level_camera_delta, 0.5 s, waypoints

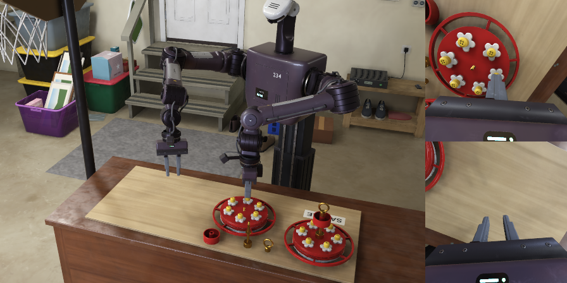R -135 849 1384, 3 98 -20, -99 0 -14, 28. L 131 873 1285, 0 100 0, 3 0 100, 0. Base. Camera 954, 0 46 89, 100 -1 0

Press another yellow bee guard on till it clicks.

R499500499500500500500 L450499489500500500500 B500500500
